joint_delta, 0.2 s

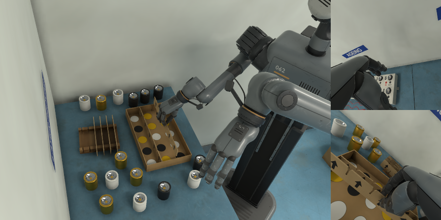R joints -54 17 1 132 -9 -42 39, 281 -418 104, 9 -7 -99, 87 -49 11, 0, tips 17 40 123, 24 55 124, 6 54 124, -13 42 57. L joints 101 42 -64 74 -107 87 -127, 619 -20 535, 0 0 -100, -100 0 0, 96, tips 17 13 122, 29 -106 123, 6 -107 125, -18 -107 121. Torso joints 785. Base. Camera 1102 118 1186, -58 -39 -71, -63 77 9

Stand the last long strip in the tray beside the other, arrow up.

R503515500492514506493501t502513495i499493497m500493497r500499501 L500500500500500500500500 B500500500
